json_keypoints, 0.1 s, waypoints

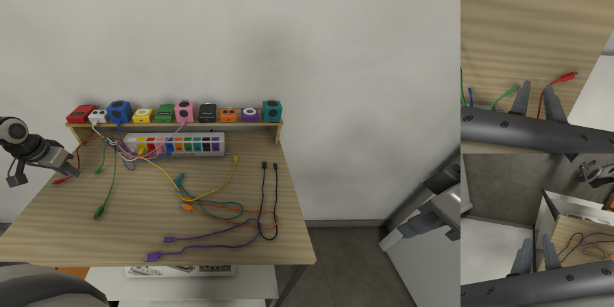R 392 -167 194, 11 14 -98, -78 63 0, 19. L 290 654 47, 28 11 -96, -26 96 3, 25. Base. Head 25 42. Camera 116 35 503, 67 31 -67, 42 -91 0
{"right": {"points": [378.8, -183.8, 312.0, 407.2, -179.4, 193.9, 376.9, -155.0, 193.9]}, "left": {"points": [256.5, 640.7, 162.0, 283.7, 675.1, 48.1, 295.4, 632.2, 46.7]}, "base": [0.0, 0.0, 0.000], "head": [0.435, 0.734]}

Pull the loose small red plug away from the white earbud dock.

{"right": {"points": [379.3, -184.1, 311.2, 407.7, -179.4, 193.1, 377.2, -155.3, 193.1]}, "left": {"points": [257.0, 628.5, 173.8, 259.2, 676.6, 61.7, 295.2, 650.5, 60.0]}, "base": [0.1, 0.1, 0.000], "head": [0.424, 0.732]}
